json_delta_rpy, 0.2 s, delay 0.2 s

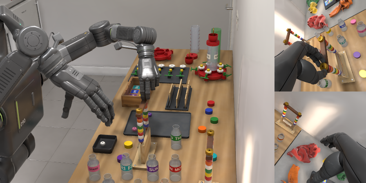R 437 -303 432, 0 0 -100, 100 0 0, 96, tips 15 -12 123, 21 106 124, 4 106 125, -13 107 122, -28 104 102. L 488 167 246, 0 0 -100, -26 97 0, 14, tips 16 -31 124, 23 -62 126, 6 -59 126, -10 -43 56, -22 -42 51. Base. Camera 745 -1081 914, -20 87 -46, 98 20 -5

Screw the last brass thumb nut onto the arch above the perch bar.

{"left": {"grip": 0.22, "thumb": {"thumb_x": -0.2, "thumb_y": 2.3, "thumb_z": 0.2}, "index": {"index_x": 0.2, "index_y": -1.4, "index_z": 0.3}, "middle": {"middle_x": 0.0, "middle_y": -2.9, "middle_z": 0.3}}}
